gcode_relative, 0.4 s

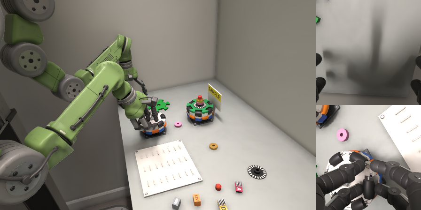R 370 59 83, 41 22 -89, -46 -79 -41, 5, tips 18 -11 145, 18 10 144, -18 15 146, -18 -14 146. L 336 390 41, 0 0 -100, -100 -5 0, 122, tips 18 69 147, 18 -69 147, -18 -68 147, -18 69 147. Base. Camera 293 -544 513, 15 85 -51, 97 -24 -10

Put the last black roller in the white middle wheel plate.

T1 G91 G1 X1.4 Y0.5 Z-7.3 A0.0 B0.0 C0.0 S5.1
T2 G91 G1 X0.0 Y0.0 Z0.0 A0.0 B0.0 C0.0 S121.8
